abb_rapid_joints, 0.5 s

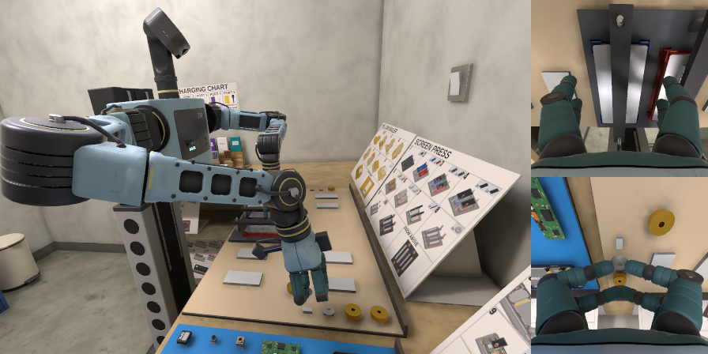R joints 94 71 -112 108 75 -60 -49, 489 -337 54, 26 0 -97, 0 100 0, 11, tips 19 -14 109, 19 14 109, -19 6 107, -19 -6 107. L joints 79 30 -96 119 -105 84 0, 346 46 60, 0 0 -100, -1 -100 0, 112, tips 19 65 131, 19 -65 132, -19 -65 132, -19 65 132. Torso joints 662. Base. Camera 494 -720 410, -21 93 -29, 98 19 -9
T_ROB_R: MoveAbsJ [93.6,71.5,-112.3,107.9,74.8,-59.7,-48.7], vmax, fine, tool0;
T_ROB_R: g_MoveTo 11.1;
T_ROB_R: Set_thumb [18.6,-13.7,108.9];
T_ROB_R: Set_index [18.6,13.6,109.4];
T_ROB_R: Set_middle [-18.6,6.0,107.3];
T_ROB_R: Set_ring [-18.6,-5.9,107.1];
T_ROB_L: MoveAbsJ [78.8,30.1,-96.3,118.9,-104.5,84.5,-0.2], vmax, fine, tool0;
T_ROB_L: g_MoveTo 111.7;
T_ROB_L: Set_thumb [18.6,65.4,131.4];
T_ROB_L: Set_index [18.6,-64.8,131.8];
T_ROB_L: Set_middle [-18.6,-64.9,131.7];
T_ROB_L: Set_ring [-18.6,65.1,131.7];
Set_torso [662.0];
Set_base [0.0,0.0,0.0];

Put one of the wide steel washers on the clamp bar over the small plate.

T_ROB_R: MoveAbsJ [94.8,67.1,-113.4,111.9,72.3,-61.3,-39.7], vmax, fine, tool0;
T_ROB_R: g_MoveTo 0.0;
T_ROB_R: Set_thumb [18.6,-8.9,106.1];
T_ROB_R: Set_index [18.6,5.5,104.4];
T_ROB_R: Set_middle [-18.6,2.9,104.3];
T_ROB_R: Set_ring [-18.6,-3.0,104.1];
T_ROB_L: MoveAbsJ [80.8,38.8,-94.4,119.9,-100.7,84.7,-8.5], vmax, fine, tool0;
T_ROB_L: g_MoveTo 76.9;
T_ROB_L: Set_thumb [18.6,43.7,130.0];
T_ROB_L: Set_index [18.6,-45.5,131.4];
T_ROB_L: Set_middle [-18.6,-45.3,131.3];
T_ROB_L: Set_ring [-18.6,45.5,131.4];
Set_torso [663.2];
